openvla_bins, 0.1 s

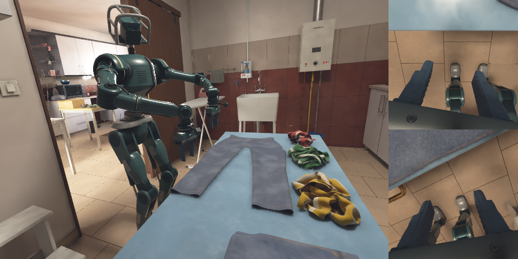R -30 123 889, 7 96 25, -59 25 -77, 54. L 126 -26 1232, 8 96 26, -58 26 -77, 53. Base. Camera 1172, -8 -96 -25

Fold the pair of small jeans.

128 128 121 129 137 131 101 130 129 124 129 139 131 101 128 128 128
